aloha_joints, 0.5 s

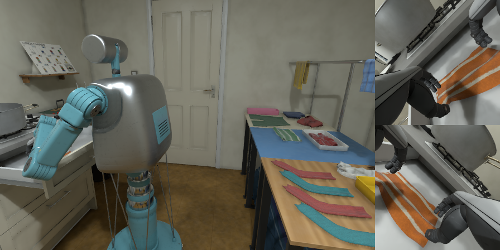R joints 65 26 -76 108 27 -86 72, 505 -64 854, -2 0 -100, 100 5 -2, 44, tips 15 17 124, 21 76 126, 4 76 125. L joints 39 21 -44 113 10 -96 50, 500 114 851, -2 0 -100, -100 -5 2, 44, tips 15 -17 125, 21 -76 125, 4 -76 125. Torso joints 280. Base. Camera -470 887 1322, 22 -93 -29, -97 -23 0
[0.683, 0.358, -0.768, 1.970, 0.169, -1.669, 0.871, 0.45, 0.015, -0.017, 0.125, 0.021, -0.076, 0.125, 0.004, -0.076, 0.125, 1.137, 0.454, -1.318, 1.882, 0.468, -1.505, 1.265, 0.45, 0.015, 0.017, 0.124, 0.021, 0.076, 0.126, 0.004, 0.076, 0.125, 0.280, 0.000, 0.000, 0.000]

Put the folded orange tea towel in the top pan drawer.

[0.680, 0.350, -0.766, 1.808, 0.161, -1.513, 0.843, 0.42, 0.015, -0.019, 0.124, 0.021, -0.075, 0.125, 0.004, -0.074, 0.125, 1.137, 0.454, -1.318, 1.882, 0.467, -1.504, 1.265, 0.46, 0.015, 0.017, 0.124, 0.021, 0.076, 0.126, 0.004, 0.076, 0.125, 0.280, 0.000, 0.000, 0.000]
